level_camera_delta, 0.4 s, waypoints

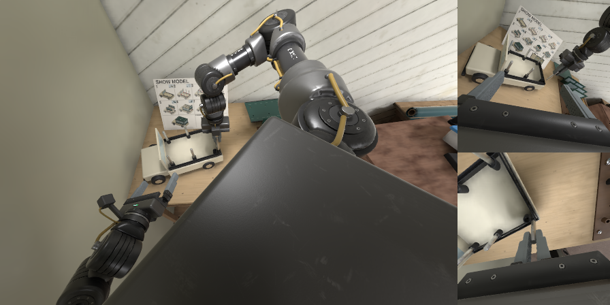R -53 574 439, 1 100 -1, 100 -1 7, 11. L -222 471 191, 6 38 92, 93 -36 8, 110. Base. Head -52 57. Camera 787, 0 84 54, 100 0 0

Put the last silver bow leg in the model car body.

R480503503501500500489 L500500500500499500500 B501500500 E505499
